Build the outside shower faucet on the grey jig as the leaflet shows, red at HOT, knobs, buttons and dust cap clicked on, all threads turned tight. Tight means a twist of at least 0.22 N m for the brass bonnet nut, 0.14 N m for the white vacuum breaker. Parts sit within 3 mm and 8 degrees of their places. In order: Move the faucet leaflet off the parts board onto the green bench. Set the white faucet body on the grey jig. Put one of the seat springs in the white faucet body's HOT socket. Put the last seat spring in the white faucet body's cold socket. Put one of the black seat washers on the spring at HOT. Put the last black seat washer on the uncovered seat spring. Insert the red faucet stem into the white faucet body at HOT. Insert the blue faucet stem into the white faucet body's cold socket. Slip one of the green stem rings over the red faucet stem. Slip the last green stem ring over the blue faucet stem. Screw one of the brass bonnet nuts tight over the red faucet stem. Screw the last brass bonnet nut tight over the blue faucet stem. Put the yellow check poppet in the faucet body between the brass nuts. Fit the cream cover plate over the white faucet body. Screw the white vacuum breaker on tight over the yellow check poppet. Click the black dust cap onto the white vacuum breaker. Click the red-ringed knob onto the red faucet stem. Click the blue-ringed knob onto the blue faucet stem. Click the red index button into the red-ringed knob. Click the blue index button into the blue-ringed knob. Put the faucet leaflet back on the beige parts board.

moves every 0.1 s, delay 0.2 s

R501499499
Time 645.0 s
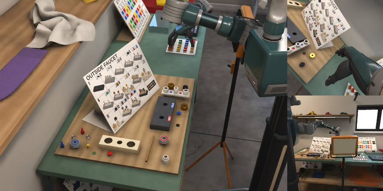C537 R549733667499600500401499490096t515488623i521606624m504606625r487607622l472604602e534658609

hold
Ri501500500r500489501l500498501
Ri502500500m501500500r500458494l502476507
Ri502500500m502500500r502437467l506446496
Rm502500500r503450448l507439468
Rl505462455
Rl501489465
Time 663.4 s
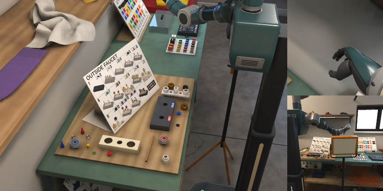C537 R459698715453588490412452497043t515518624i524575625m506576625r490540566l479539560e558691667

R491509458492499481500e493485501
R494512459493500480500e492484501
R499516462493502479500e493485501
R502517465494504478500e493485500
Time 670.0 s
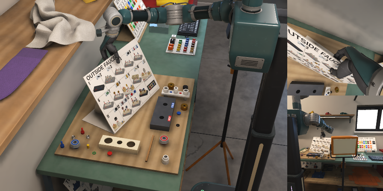C537 R465724611542587475426549545024t515527624i524566625m506567625r490540563l478539559e538682649

Rt500503500i500496500m500496500
Rt500503500i500495500m500496500
Rt500503500i500495500m500496500
Rt500503500i500495500m500496500
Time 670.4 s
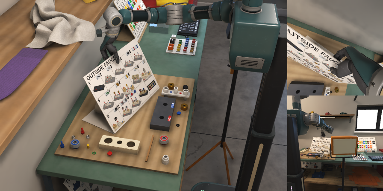C537 R465724611543587475426549545015t515531624i524561625m506561625r490540563l478539559e538682649

Rt499503500i500495500m500495500
Rt499503500i500499500m500495500
Rt500504501m501500500
Ri500501500m500502500
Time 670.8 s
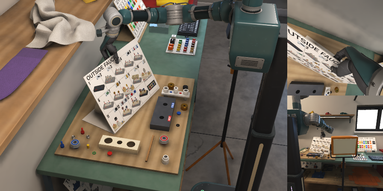C537 R466724611543587475426550545007t515534624i524557626m506556625r490540563l478539559e538682649

Rt500505500m500502500
Rt500506500
R504504497t500505498i499497499m500497499
R507502496t501510496i499493498m500494498r500500501l501500498
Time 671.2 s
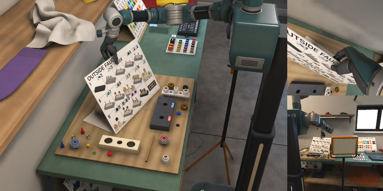C537 R466724611543587475426550545003t515539625i524557626m506558625r490540563l478539560e538682649

R510501494t502516493i498491497m500491496r500501498
R514498491t502519492i498490496m499491496r500501497l501501497
R517496489i498492497m499493497r499501497
R519494487l501500498
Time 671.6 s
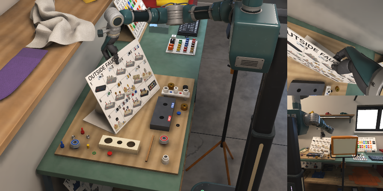C537 R468723610543587475426550545000t515541624i523554625m506555624r490541560l479539557e539683650

R519494487r500501497l500500498
R518492489l500500498
R514489491e501496504
R509481494r499501498l500501498e498490503
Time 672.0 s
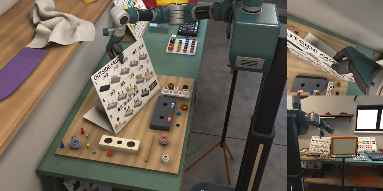C537 R474720606542587474426549545000t515541624i523554625m506555624r490542557l479540555e541684653

R503472497e495481503
R501470498e495476504
R500474499l500501498e496476504
R500484499e497484502
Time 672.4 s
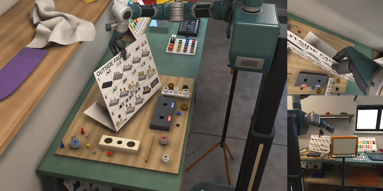C537 R477711604543587474426550545000t515541624i523555625m506555625r490543556l478541553e540678654

Re499492501
hold
hold
hold
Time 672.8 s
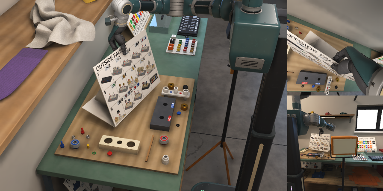C537 R476707605543587474426550545000t515541624i523555625m506555625r489543555l478542551e540673655

R505498507500502500500
R508497518500504500500
R512497530500507500500e517498522
R515497537500509500500e522492528
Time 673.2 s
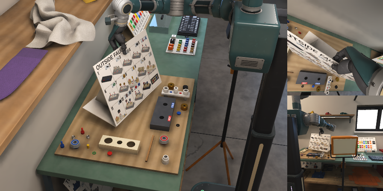C537 R477707608542587473427550547000t515541624i523554625m506555625r489543555l478542551e541674658

R518497544500512499500e527491531
R518497549500515499500e530495530
R518499551500517500500e530498527
R517501552500518500500e531499525
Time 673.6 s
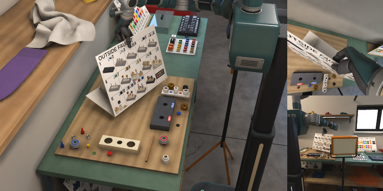C537 R483706625537586466436550558000t515541624i523555625m506555625r489543555l478542551e552671670

R515503552500518500500
R513505552500519499500
R512507551501519499500
R511507550501519500500
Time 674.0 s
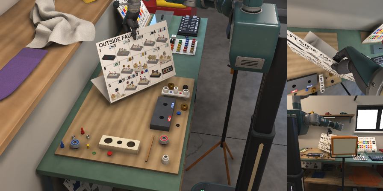C537 R489708647528586458452550572000t515541624i523555625m506555625r489543555l478542551e564671679

R511505550501519500500
R511502550500519500500
R512499551500519500500e518494509
R513497551500519500500e518494508
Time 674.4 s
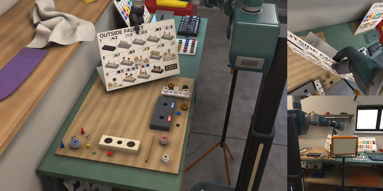C537 R492711667516586452473550582000t515541624i523555625m506555625r489543555l478542551e573671684

R514493551501519500500e515492507
R515491551501519500500
R514490549501517500500t502517493i499491496m500492496
R513492545501515500500
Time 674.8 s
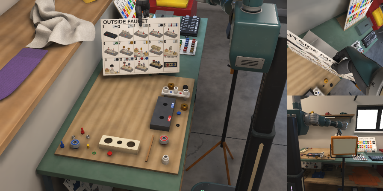C537 R496709688503586450496550586000t515541624i523555625m506555625r489543555l478542551e580668687

R512496540501512500500
R511501534500510500500
R509507527500508500500
R507512519501506500500
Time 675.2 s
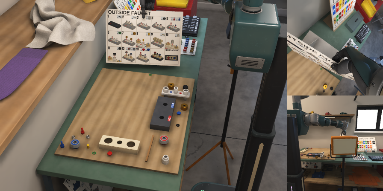C537 R500708707493586450513551585000t515541624i524554625m507555624r489543555l478542551e582667688

R505514511501505500500
R504512505
R502507501500502501500
hold
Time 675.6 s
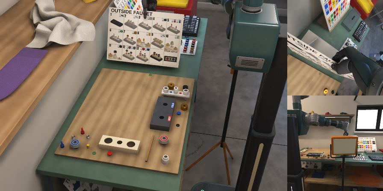C537 R501714712490587451518550585000t515541624i524554625m507555624r489543555l478542551e582668688

hold
hold
hold
hold
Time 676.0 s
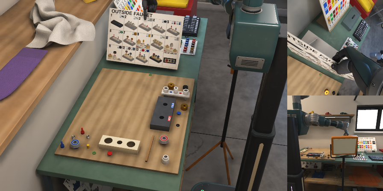C537 R501714712489586451518550585000t515541624i524554625m507555624r489543555l478542551e582669688

R501498498
hold
hold
R502502497500501500500
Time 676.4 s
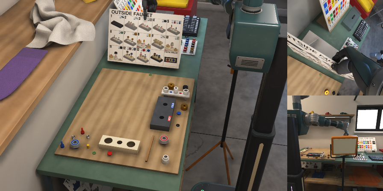C537 R501714712489587451518550585000t515541624i524554625m507555624r489543555l478542551e582669688

R502507497500502500500
R503512497500502500500
R502514498500502500500
R502514498
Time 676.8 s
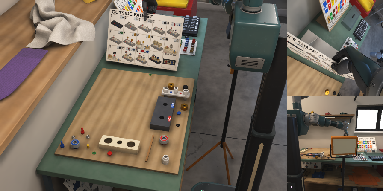C537 R502717712489587451520550584000t515541624i524554625m507555624r489543555l478542551e583670688

R501511499500501500500
R502508500
R502505502
R503504505
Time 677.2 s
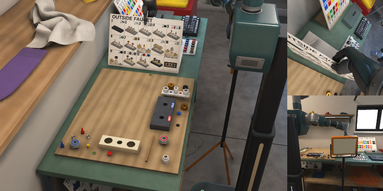C537 R502723712488587451521550584000t515541624i524554625m507554624r489543555l478542551e583671688

R504505508
R504506509
R504507510
R504507509e496500498
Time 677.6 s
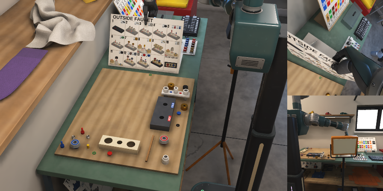C537 R503724716488586451521550584000t515541624i524554624m507554624r489543555l478542551e583672687

R504507508e497499498
R503504504
hold
hold
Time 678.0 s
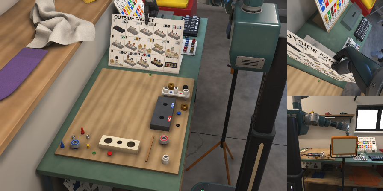C537 R504726720488586451522550584000t515541624i524554625m507554624r489543555l478542551e582671687

hold
R501500499
R501502501
R502502502
